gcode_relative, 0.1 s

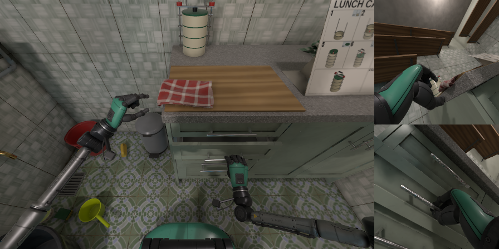R 449 -195 643, 84 0 -54, 54 -1 84, 0, tips 16 46 122, 26 52 125, 4 46 124, -12 53 121, -27 62 109. L 539 154 912, 64 -73 -22, -15 16 -97, 27, tips 15 -18 124, 15 -76 126, 6 -44 74, -10 -40 66, -21 -39 59. Base. Head 0 40. Camera 160 0 1246, 64 0 -77, 0 -100 0

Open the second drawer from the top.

T1 G91 G1 X-2.8 Y-0.2 Z0.7
T2 G91 G1 X0.0 Y0.0 Z0.0 A0.0 B0.0 C0.0 S27.4
